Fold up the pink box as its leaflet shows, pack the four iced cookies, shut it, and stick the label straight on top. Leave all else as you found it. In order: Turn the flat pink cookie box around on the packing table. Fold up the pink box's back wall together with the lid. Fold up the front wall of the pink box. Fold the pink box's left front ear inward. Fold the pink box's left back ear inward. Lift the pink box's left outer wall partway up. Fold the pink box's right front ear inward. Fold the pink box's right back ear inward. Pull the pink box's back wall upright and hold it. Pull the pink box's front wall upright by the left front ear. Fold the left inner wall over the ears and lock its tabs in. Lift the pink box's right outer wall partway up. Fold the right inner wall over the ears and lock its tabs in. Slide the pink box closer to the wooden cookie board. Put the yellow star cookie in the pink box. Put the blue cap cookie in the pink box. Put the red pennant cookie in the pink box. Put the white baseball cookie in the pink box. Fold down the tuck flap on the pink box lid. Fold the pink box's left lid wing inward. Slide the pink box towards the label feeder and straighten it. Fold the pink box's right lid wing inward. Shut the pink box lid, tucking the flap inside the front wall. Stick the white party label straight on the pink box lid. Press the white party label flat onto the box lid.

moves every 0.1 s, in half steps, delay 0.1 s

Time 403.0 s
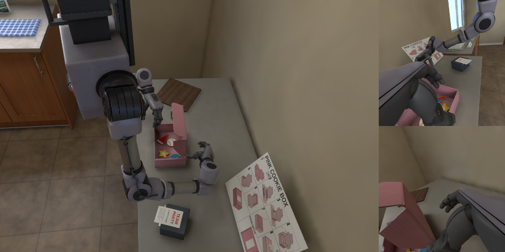C549 R528771445442561553567500574078t515500624i525593625m505593625r489540566l473537559e471727370 L470756475483589458422514561065t515494624i524413625m505413625r489460566l473462559e384721501

R498502505
hold
hold
L511524494500494496500t500499500i500501500m500501500
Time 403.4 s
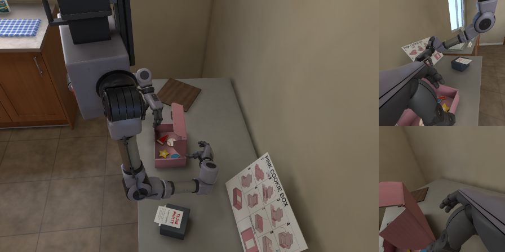C549 R528771445442561553567500574078t515500624i525593625m505593625r489540566l473537559e470727371 L470756475483589458422514561065t515494624i524413625m505413625r489460566l473462559e384721501

L523548488499488489500t500495500i500504500m500504500
L527560483498486488500t500494500i500505500m500505500
L527558483501486488500t500495500i500505500m500505500
L526552486501486488500t500495500i500505500m500505500
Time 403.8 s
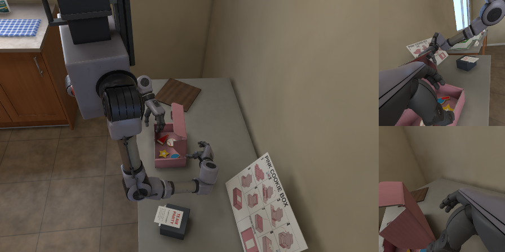C549 R528771445442561553567500574078t515500624i525593625m505593625r489540566l473537559e470727371 L475766472492589456419520555057t515489624i524417625m505417625r489460566l473462559e384721494

L526550486501488488500t500496500i500505500m500505500
L529544487500490491500t500496500i500505500m500505500
L530540488499492494500t500496500i500505500m500505500
L530538488500492496500t500496500i500505500m500505500
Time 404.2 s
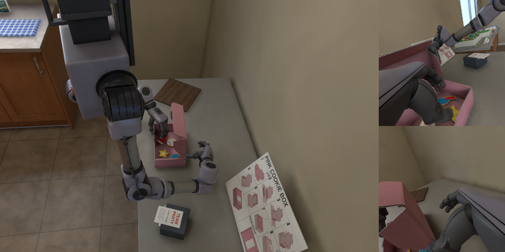C549 R528771445442561553567500574078t515500624i525593625m505593625r489540566l473537559e470727371 L482776469502589455416526548046t515484624i523423625m505424625r489460566l473462559e387722486

L529536487500492496500t500496500i500505500m500505500
L529536487500492496500t500496500i500505500m500505500
L529536487500492496500t500496500i500505500m500505500
L526534486500492496500t500496500i500505500m500505500
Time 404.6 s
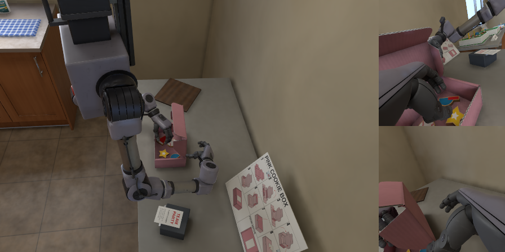C549 R528771445442561553567500574078t515500624i525593625m505593625r489540566l473537559e470727371 L488785466508589455414529543035t515479624i523430625m505430625r489460566l473462559e393724482

L524532485500494496500t500496500i500505500m500505500
L523530483500494496500t500496500i500505500m500505500
L522530481t500496500i500505500m500505500
L519530481499496498500t500496500i500505500m500505500
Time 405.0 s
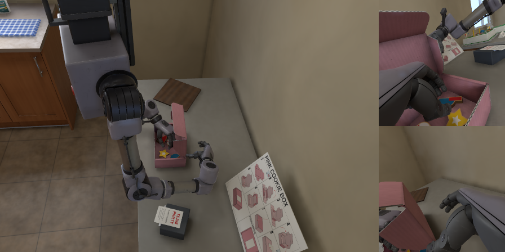C549 R528771445442561553567500574078t515500624i525593625m505593625r489540566l473537559e470727371 L494791462513588455413532539024t515475624i522436625m505436625r489460566l473462559e399725478

L519530481499494498500t500496500i499505500m500505500
L517530482499494498500t500496500i499505500m500505500
L517528482501496497500t500495500i499506500m500505500
L516528484501496497500t500495500i499506500m500505500
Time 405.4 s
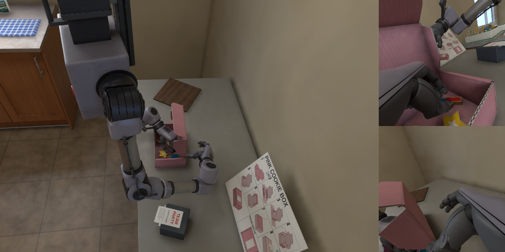C549 R528771445442561553567500574078t515500624i525593625m505593625r489540566l473537559e470727371 L498798458515588455413534535013t515470624i521442626m505443626r489460566l473462559e404726475

L511524487t500495500i499506500m500506500
L505514493t500495500
Lt500495500
Lt500495500
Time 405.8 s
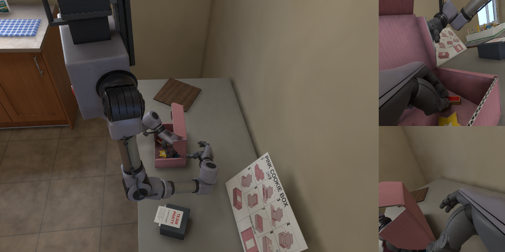C549 R528771445442561553567500574078t515500624i525593625m505593625r489540566l473537559e470727371 L500802456517588455413534534000t515464624i521448626m505449626r489460566l473462559e408726474

Lt500495500
Lt500495500
L500506500t501490496i499506497m500505497r500500499l500500499
L499512498t503478490i499513494m500511494r500500497l500500498
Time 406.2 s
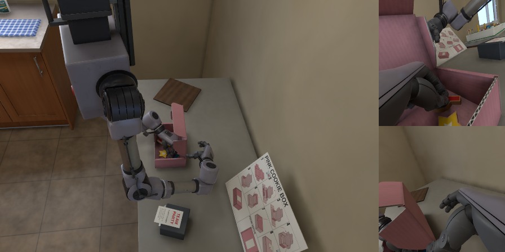C549 R528771445442561553567500574078t515500624i525593625m505593625r489540566l473537559e470727371 L500802456517588455412534534000t515459625i521448626m505449626r489460566l473462559e408726474

L499510498t502484493i499510496m500508496l500500497
L502506499t501492497i500505498m500503499r500500497
L500504504t501499499i500503499m500499500r500500497l500500498
L499504507t500499499i500502499m500499501l500500498
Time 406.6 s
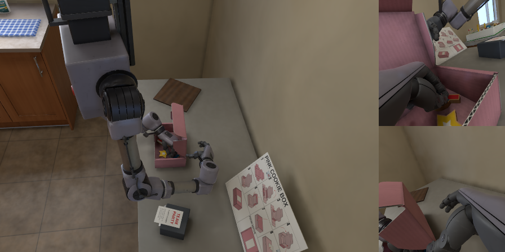C549 R528771445442561553567500574078t515500624i525593625m505593625r489540566l473537559e470727371 L500804456517588455413534534000t515458624i521449625m505452624r489460562l473462556e409726474

L502504512r500499497
L504504516t501491497i500506498m500503499r500499499l500499499
L503504519t503475488i499514494m500511494
L501504518t506462478i498522489m500518489r500499499l500499499
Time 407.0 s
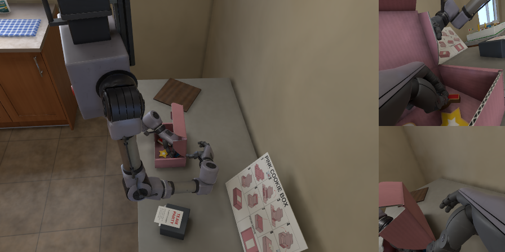C549 R528771445442561553567500574078t515500624i525593625m505593625r489540566l473537559e470727371 L501804458517588455413535534000t515458623i521449625m505451624r488459560l473462554e410727476

L501504518t507462476i498523488m500518488r500499498l500499498
L500504516t507464478m500517489r500499497
L501504511l500499498
L500504504
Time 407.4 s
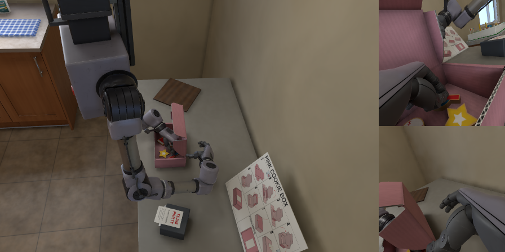C549 R528771445442561553567500574078t515500624i525593625m505593625r489540566l473537559e470727371 L501804462517588455413534534000t514453622i521449626m505453623r488458557l472461553e410727479

Lt506466477i498523488m500516489r500499499l500499499
Lt505473483i499519491m500513492r500499498l500499498
R502502504499498498500 L497502499t504477486i499515493m500510494
R510514518497486495500 L493486504t502492494i500503498m500498499r500501501l500501501
R516526534495474491500 L484466509499502503500t499519501i502480502m500478503r500503506l501503505
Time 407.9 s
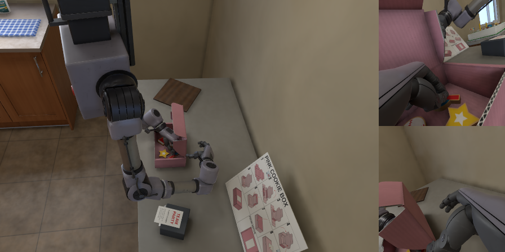C549 R528772445442562553567500574078t515500624i525593625m505593625r489540566l473537559e471727371 L501804462517588455413534534000t514454622i521448626m505453623r488457555l472459550e410727479

R517530548496468488500 L469442519499506503500t499541502i503463502m500461503r500501507l500501506
R511532549495466487500 L453428526498512505500t498541503i503470501r500502508l500501506
R497532549495468487500 L439424526499514507500t500525500i502482498m500480500r500501506l500501505
R489532556495468487500 L435420526499514510500
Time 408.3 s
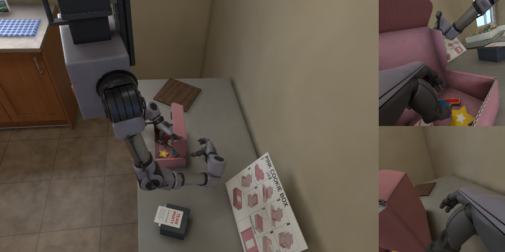C549 R531778453437568537549498587078t515500624i525593625m505593625r489540566l473537559e482727383 L495793465513588455413532538054t514487624i524417628m505419627r489459562l473461556e401726480

R482532560495468487500 L435420524497512511500t501501500i500498499
R481532561494468485500 L440418523498512513500
R480532559494468485500 L450414520496508514500
R480532559495468487500 L460408519493506517500m500501499
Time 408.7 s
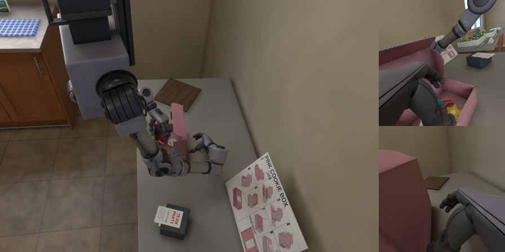C549 R527787467437576517523497597078t515500624i525593625m505593625r489540566l473537559e490725401 L480773471501589454415525546067t514494624i524412626m505412626r489460566l473463559e384721490

R480532559495468487500 L476406520491504521500t500499500
R482528555495470487500 L495404521489500522500t501499500i500501499
R490516533498482492500 L520412521488498520500t501499501
R497506511 L541418521488498520500
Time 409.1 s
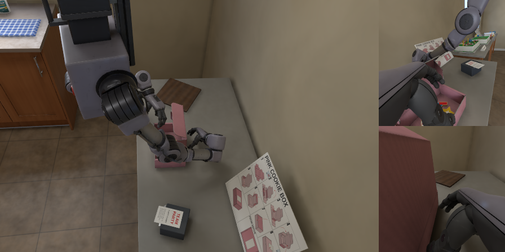C549 R524793477442581502503499600078t515500624i525593625m505593625r489540566l473537559e496721411 L475755475489586449413516546066t514494624i524413626m505413625r489460566l473463560e383721500

L562430519490500519500
R502500499500500500500 L576438518489500517500
L579454516492498514500
L578470514495498512500
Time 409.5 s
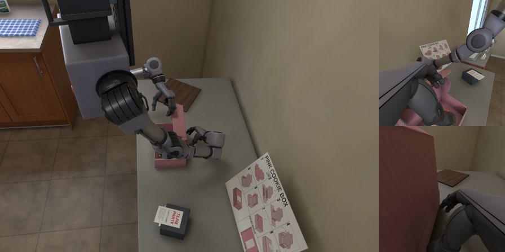C549 R523793478443582500499500600078t515500624i525593625m505593625r489540566l473537559e498720413 L489738479477578442411507544065t515493625i524413625m505413625r489460566l473463560e408728509

L576488511495498507500
L575504507497500504500
L574516506
L568520504
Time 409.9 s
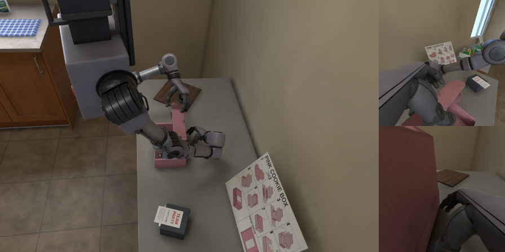C549 R523793478443582500500500600078t515500624i525593625m505593625r489540566l473537559e498720413 L503736481473575440410503544065t515493625i524413625m505413625r489460566l473463560e423729508

L540514503
hold
hold
hold
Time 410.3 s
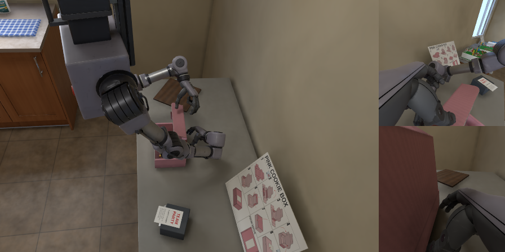C549 R523793478443582500500500600078t515500624i525593625m505593625r489540566l473537559e498720413 L513738482473575440410503544065t515493625i524413625m505413625r489460566l473463560e432729507

R493504499 L495512498
R485510497 L488524499
R479514495 L483528498
R482514496 L480524497
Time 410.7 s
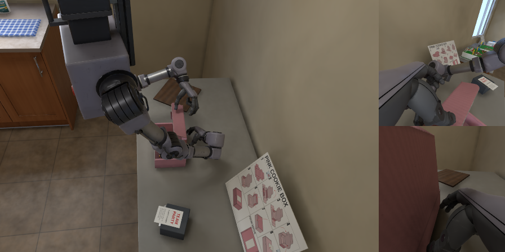C549 R522794478443582500500500600078t515500624i525593625m505593625r489540566l473537559e496720412 L511741482473576440410503544065t515493625i524413625m505413625r489460566l473463560e430729506

R491508500 L473522496501500497500
R496502500 L466520496500500496500
Rt500501500 L461522496499500494500
L461520496502500495500t499500500
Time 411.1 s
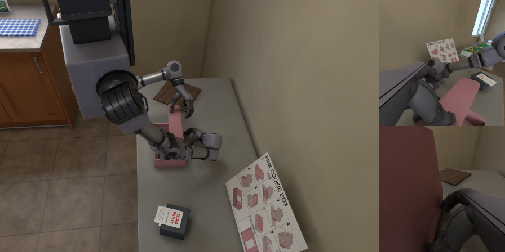C549 R520796478443582500500500600079t515500624i525593625m505593625r489540566l473537559e495721412 L506746481475576440410504544065t516493625i524413625m505413625r489460566l473463560e422729505

Rt501501501 L461522496502500495500
L463522495499500494500
L465524494501500493500
L466528496502500492500
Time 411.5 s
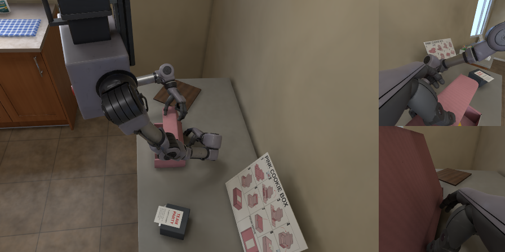C549 R519796478442582500500500600078t515500625i525593625m505593625r489540566l473537559e495721412 L498750480478577440410508544064t515493625i524413625m505413625r489460566l473463560e412729505

L471532497501500490500t499501499
Rt500499499 L476536497501500488500
L483540498501500488500
L490544499501500488500m500502500
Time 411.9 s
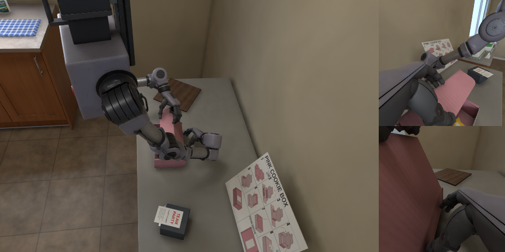C549 R519796478442582500500500600078t515501625i525593625m505593625r489540566l473537559e495721412 L492757479484579441411515544066t515494624i524413625m505412625r489460566l473463560e403727503

L499546498m500501500
L504546500t499498501
L502542499t499497501r500500501
L495542498
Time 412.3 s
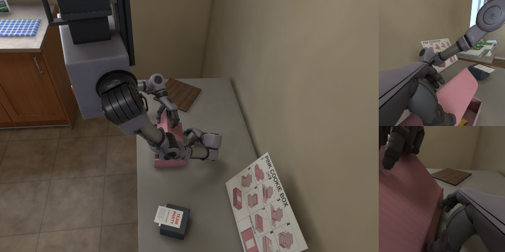C549 R519796478442582500500500600078t515500624i525593625m505593625r489540566l473537559e495721412 L491766479488580441412519544067t515495624i524413625m505414625r489460566l473463560e401727501

L489542497501500493500t498497500
L487542498503500485500
Rt500501501 L482542496503500476500t498496500
L480538497503500471500t497495500
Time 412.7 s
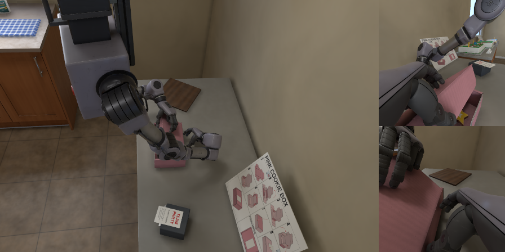C549 R519796478443582500499500600079t515500624i525593625m505593625r489540566l473537559e495721412 L489774479492581442413523544067t516495624i524413625m505414625r489460566l473463560e400727499

L487524498503500480500
Rt501501500 L497510499t498494500
Lt498494500
Rt502501500
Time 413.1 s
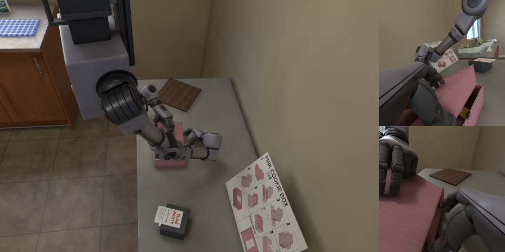C549 R519796478442582500499500600078t514500625i525593625m505593625r489540566l473537559e495721412 L487780479503582443417534544067t515495624i524413625m505413625r489460566l473463560e396726497

L502502499499500498500t498493500
L492514498501500490500r500501500
L485524497502500483500t498492500
Rt502501500 L481522494501500493500
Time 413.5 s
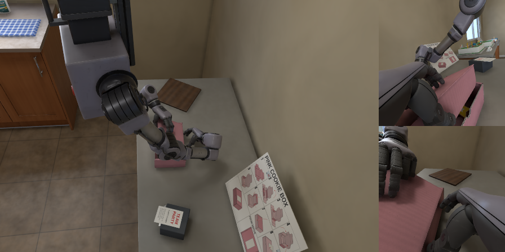C549 R520796478443582500499500600078t515500624i525593625m505593625r489540566l473537559e495721412 L486781479507583444419537545067t515494624i524413625m505412625r489460566l473463560e395726497

L483516493499500510500m500502500
L492512493495500525500t499494500
L498510492496500534500m500506500
Rt499499500 L502510492496502539500t500495500m500507500r500499500
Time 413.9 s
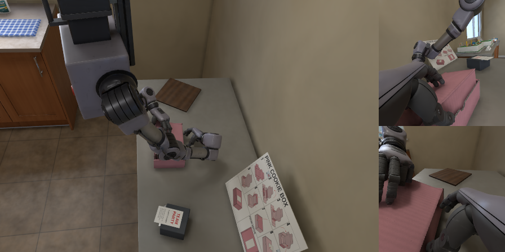C549 R519796478442582500500500600077t516501624i525593625m505593625r489540566l473537559e495721412 L483785478499582442415530543066t514492624i524413625m505409625r489461566l473463560e394725496

L503514496497502540500m500508500
L504518498497500540500m500508500
L502518499497500536500t500496500
L503512501497502524500t501501500m500505500
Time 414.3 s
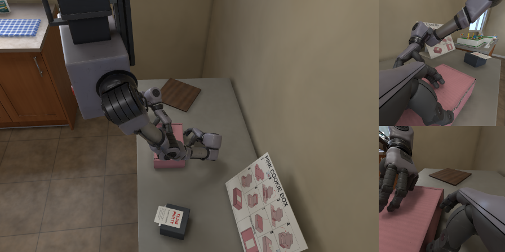C549 R519796478443582500500500600078t515500624i525593625m505593625r489540566l473537559e494721412 L483787477477577440410506543059t514488624i524413625m505415625r489460566l473463560e401727498

L501504502t501504500
Lt501505500m500501501
Lm500500501
Lm500500501
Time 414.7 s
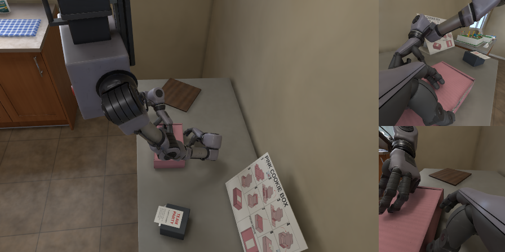C549 R519796478442582500500500600078t515500624i525593625m505593625r489540566l473537559e495721412 L483787477471574439410501544063t515492624i524413625m505416625r489460566l473463560e405728499

Lm500499501
R503496496 L496500502
R517468482500504500500 L495466503502500499500m500498501
R531438460500508500500 L491430505503504496500
R525424441 L480426513506512490500m500499500
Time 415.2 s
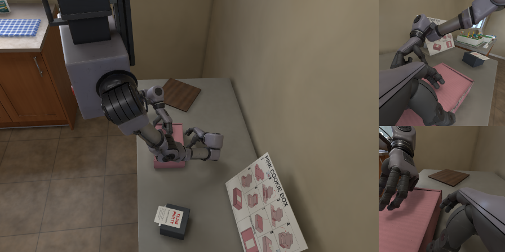C549 R522792475443582501502500600078t515500624i525593625m505593625r489540566l473537559e493722410 L482783477471575440410501544064t515493624i524413625m505415626r489460566l473463560e403728499

R512420430500500500500 L469442523507522483500
R494428426501496497500 L460458531507526480500
R481436424504494495500 L458464532508528477500
R466446416509490491500 L455464534510530476500
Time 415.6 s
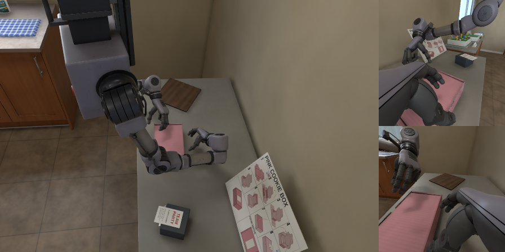C549 R523774458445584502501498600078t515500624i525593625m505593625r489540566l473537559e484727394 L474770484473582450421510560064t515493624i524413625m505414626r489460566l473463560e394724508

R454456416509488488500 L456464533510528476500
R443462415513484486500 L456464533510528476500
R435466414514482483500 L456466533508528477500
R434468413514482483500 L456466533508530477500
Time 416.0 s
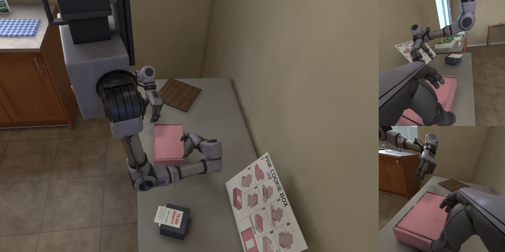C549 R513766443454588504492491599078t515500624i525593625m505593625r489540566l473537559e475728381 L466763491478589461435517574064t515493624i524413625m505414626r489460566l473463560e388720515

R437470413514482483500 L456466533508528477500
R436468412514482483500 L455466534511528478500
R435470414514484483500 L459470529510526481500
R436468412514484483500 L474480519505518488500
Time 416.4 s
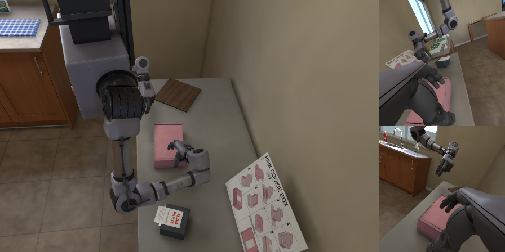C549 R500760424465593508478484596078t515500624i525593625m505593625r489540566l473537559e462723357 L457756498487595471456520587064t515493624i524413625m505414626r489460566l473463560e379711529

R441470416514484483500 L491494505502506495500
R462480448508488489500 L501500497
R486494483
hold
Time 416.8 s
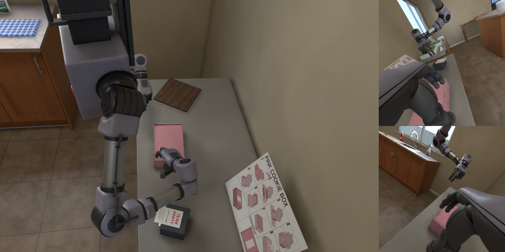C549 R490755411474596512467480592078t515500624i525593625m505593625r489540566l473537559e457706332 L455755499490596473461521590064t515493624i524413625m505414626r489460566l473463560e376706534

hold
hold
hold
B499498501
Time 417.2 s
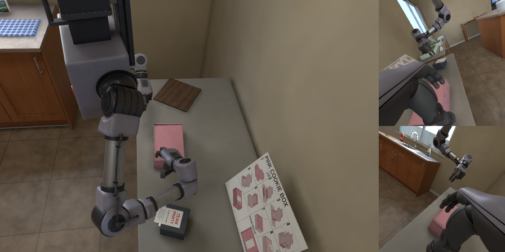C549 R490755411474596512467480592078t515500624i525593625m505593625r489540566l473537559e457706332 L455755500489596473461521590064t515493624i524413625m505414626r489460566l473463560e376706534

B496494504
B493487509
B489480513
B485473518
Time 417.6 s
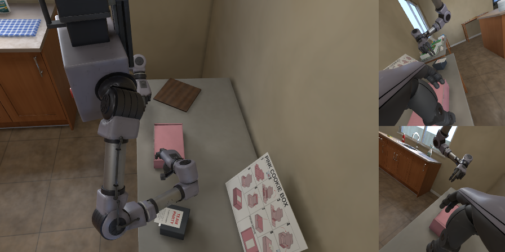C549 R490755408473596511465480592078t515500624i525593625m505593625r489540566l473537559e458706330 L453755496490596473459521589064t515493624i524413625m505414626r489460566l473463560e375706530

B481466522
B479460525
B476455529
B474450533
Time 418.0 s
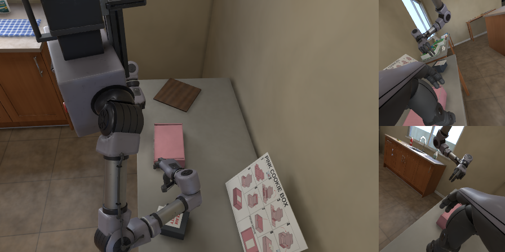C549 R491755395473596509459480589078t515500624i525593625m505593625r489540566l473537559e463706316 L448755480492596472453521586064t515493624i524413625m505414626r489460566l473463560e367706511

B472446535
B470443537
L501500502 B468439539
B467437541
